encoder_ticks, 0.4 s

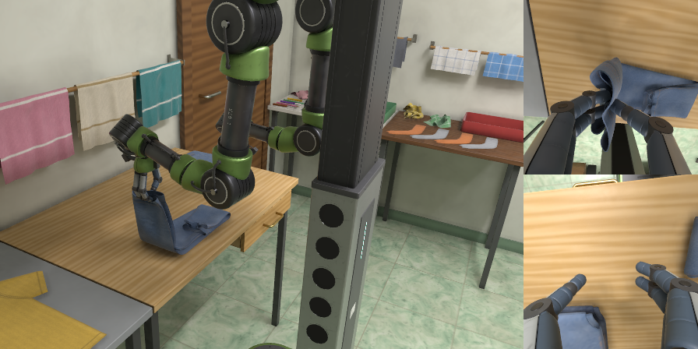R joints 8 -8 99 -39 -86 -97, 409 -336 892, 0 0 -100, 0 100 0, 69, tips 0 -44 146, 12 43 147, -12 43 147. L joints -5 0 106 40 -98 104, 456 115 978, 0 0 -100, 0 -100 0, 0, tips 0 7 141, 12 -9 144, -12 -9 144. Torso joints 781. Base. Camera -406 1088 1631, 41 -82 -41, -88 -46 5
2138,1961,3174,1600,1070,942,69,0,-44,146,12,43,147,-12,43,147,1986,2044,3251,2504,930,3233,0,0,7,141,12,-9,144,-12,-9,144,781,0,0,2048

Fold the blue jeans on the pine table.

2138,1961,3173,1600,1070,942,70,0,-44,146,12,43,147,-12,43,147,1867,2068,3239,2476,990,3330,0,0,-11,131,12,8,136,-12,8,136,781,0,0,2048
